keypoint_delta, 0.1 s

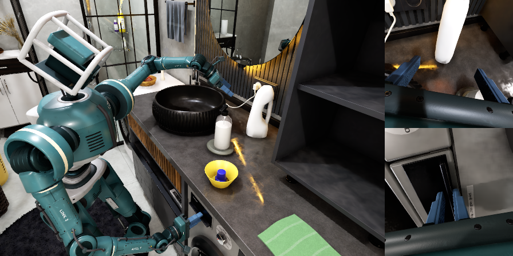R 45 873 692, 79 2 61, -1 100 -2, 16. L 192 425 1101, 76 64 -2, -2 0 -100, 102. Camera 1621, 1 51 86, 100 -1 0

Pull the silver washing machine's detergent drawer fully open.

R500500500500516500500483501
